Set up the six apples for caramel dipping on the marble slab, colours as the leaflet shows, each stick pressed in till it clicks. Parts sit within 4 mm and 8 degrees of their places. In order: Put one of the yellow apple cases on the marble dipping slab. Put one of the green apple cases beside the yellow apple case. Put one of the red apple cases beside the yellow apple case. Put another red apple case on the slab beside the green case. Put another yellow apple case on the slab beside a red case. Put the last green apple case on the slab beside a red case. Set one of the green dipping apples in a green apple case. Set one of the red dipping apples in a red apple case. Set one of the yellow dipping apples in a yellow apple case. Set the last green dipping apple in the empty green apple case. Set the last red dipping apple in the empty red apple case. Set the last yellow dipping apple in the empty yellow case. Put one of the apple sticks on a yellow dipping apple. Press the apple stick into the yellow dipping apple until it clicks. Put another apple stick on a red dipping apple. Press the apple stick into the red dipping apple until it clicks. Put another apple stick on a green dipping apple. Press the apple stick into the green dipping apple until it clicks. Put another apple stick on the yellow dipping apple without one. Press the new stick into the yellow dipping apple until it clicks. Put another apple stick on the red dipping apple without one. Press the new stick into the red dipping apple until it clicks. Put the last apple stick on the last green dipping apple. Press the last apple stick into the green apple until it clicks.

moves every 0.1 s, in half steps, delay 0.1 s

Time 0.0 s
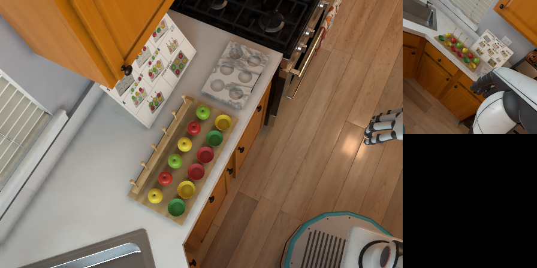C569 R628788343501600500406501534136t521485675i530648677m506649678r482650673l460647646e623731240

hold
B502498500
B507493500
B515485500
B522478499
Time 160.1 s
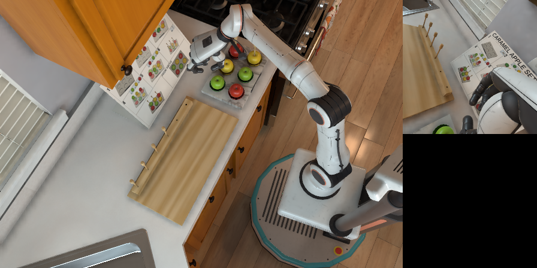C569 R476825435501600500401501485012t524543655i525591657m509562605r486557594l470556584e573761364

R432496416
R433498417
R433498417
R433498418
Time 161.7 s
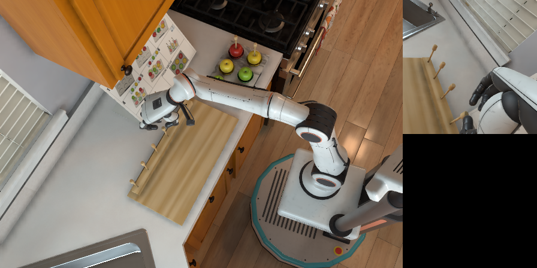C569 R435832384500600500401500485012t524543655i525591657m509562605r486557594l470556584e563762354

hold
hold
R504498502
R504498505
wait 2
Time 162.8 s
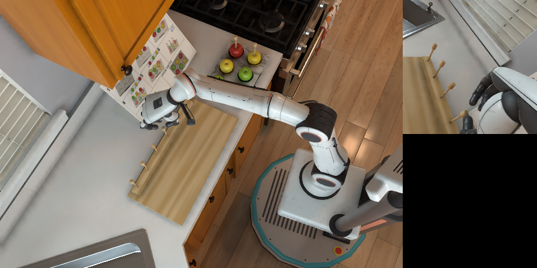C569 R435834385500600500401500485012t524543655i525591657m509562605r486557594l470556584e563762354

R502528501
R503516499
R503506499500500500500
hold
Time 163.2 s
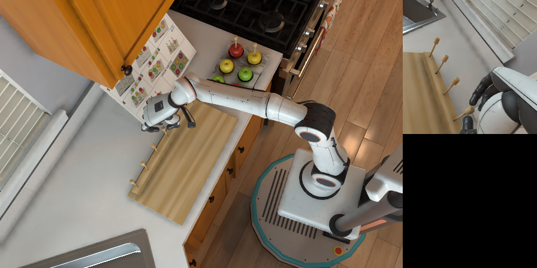C569 R435840385500600500401500485012t524543655i525591657m509562605r486557594l470556584e562762355

hold
Rt500502500i500497500
R502500501t500504500i500495500
Rt500504500i500495500
Rt500504500i501494500
Ri501494500
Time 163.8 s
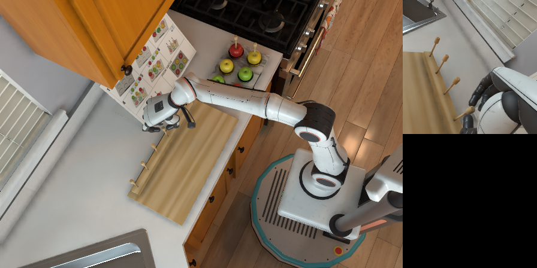C569 R435840385500600500401500485007t524546655i525587657m509562605r486557594l470556584e562762355

Rt500503500i501494500
R503498499t500503500i500494500
Rt500504499i500494499
Rt501503497i501496497m500500499r500501499l501500499
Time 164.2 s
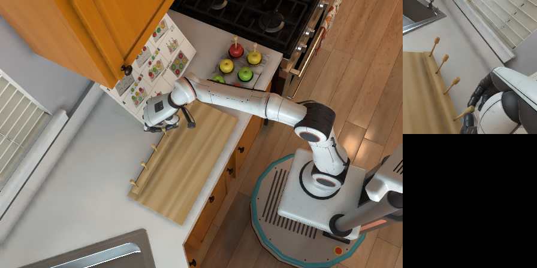C569 R435840385500600500401500485001t524549655i526581658m509562605r486557594l470556584e562762355

Rt502507496i502492495m500500496r500500496l501500496
R505494498t502511494i502489493m500500495
R508488498m500500495r500500496l501501496
R508480498t501512496i502489495m500500495r500500496l501501496
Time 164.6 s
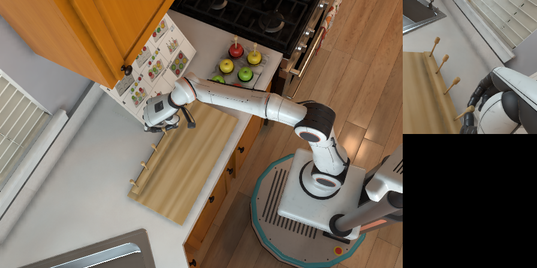C569 R435840385500600500401500485000t525550654i526579656m509562601r486557590l470556581e563762354

R504472500m500500496r499500496
R502460501m500500496r499501496l500501497
R502454501m500500496r500501496l500501497
R503456499t502511495m500500496r500501496l500501497
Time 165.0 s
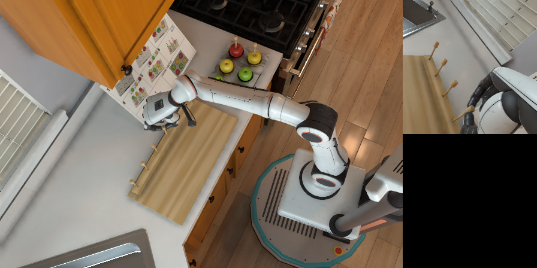C569 R436834385500600500401500485000t524550654i526579657m509562596r486557585l470557577e564762354

R507458504m500500496r500501497l500501497
R526456519
R550456538m500502498r499502498l500501498
R571470554
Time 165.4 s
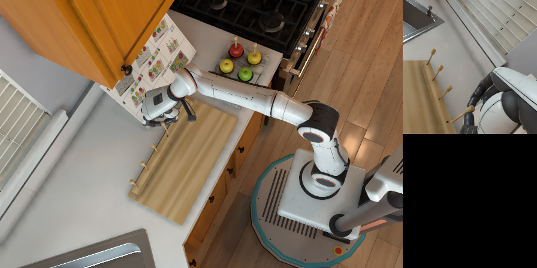C569 R438825386500600500401500485000t524550654i526579657m509562591r486558581l469559573e565761354

R581490564
R586500569i502489494m500501499r500502499
R586500569
R587500567
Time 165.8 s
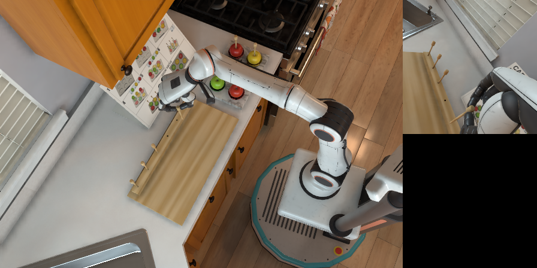C569 R454821400499600500401499485000t524550654i526579657m509564589r486560580l469559572e574759353

R587500567
R587500567
R586502569
R584500568
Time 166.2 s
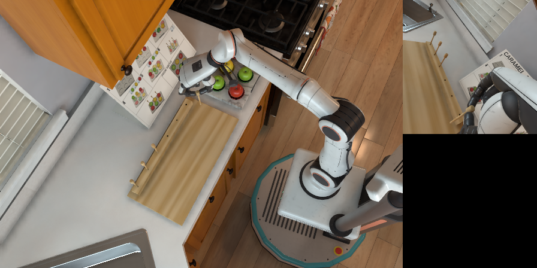C569 R475821417499600500401499485000t524550654i526579657m509564589r486561579l469559572e581758353

R584500568
R584502568
R584502568
R586500569
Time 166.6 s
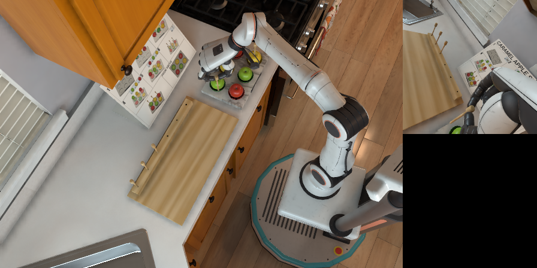C569 R490821430499600500401499485000t524550654i526579657m509564589r486561579l469559572e583758355

R584500568
R583502565
R576502561
R557500546
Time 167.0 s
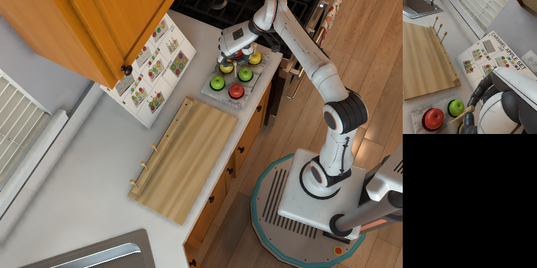C569 R511821446499600500401499485000t524550654i526579657m509564589r486561579l469559572e583759362

R537500529
R518500512
hold
hold
